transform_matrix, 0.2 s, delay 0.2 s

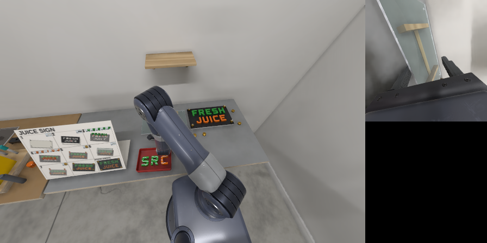R 520 203 52, 92 -1 -39, 39 1 92, 80. Base. Head -8 52. Camera 16 144 749, 61 -9 -79, -14 -99 0
matrix: 0.009 0.388 0.921 0.520 1.000 0.008 -0.013 0.203 -0.012 0.921 -0.388 0.052; gripper: 0.080
base: 0.000 0.000 0.000
head: -0.139 0.909

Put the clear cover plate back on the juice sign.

matrix: 0.008 0.388 0.922 0.520 1.000 0.007 -0.012 0.203 -0.011 0.922 -0.388 0.053; gripper: 0.050
head: -0.138 0.909
